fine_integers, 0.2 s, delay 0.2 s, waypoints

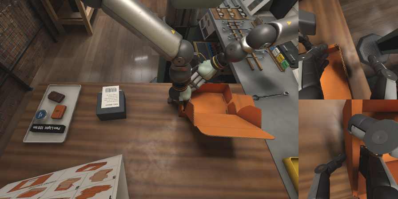R 494 -96 23, 2 18 -98, 8 98 19, 8, tips 0 -14 144, 23 12 146, 0 12 146, -23 11 146. L 382 -41 72, -15 -51 -85, -90 43 -9, 100, tips 0 60 145, 23 -57 147, 0 -58 147, -23 -58 147. Base. Camera 814 -270 612, -52 4 -86, 6 100 2
49431,-9572,2327,1304,31143,2909,816,0,-1391,14441,2303,1246,14555,0,1195,14558,-2303,1132,14603,38190,-4113,7157,14028,-22804,5105,10023,0,5984,14491,2303,-5740,14700,0,-5809,14701,-2303,-5822,14663,0,0,0

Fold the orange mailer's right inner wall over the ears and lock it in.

49406,-9864,2527,1270,31117,2984,1708,0,-1973,14441,2303,1736,14576,0,1672,14565,-2303,1683,14601,37994,-4069,8136,14291,-22736,4430,10065,0,6001,14488,2303,-4269,14854,0,-5843,14696,-2303,-5852,14698,23,46,0
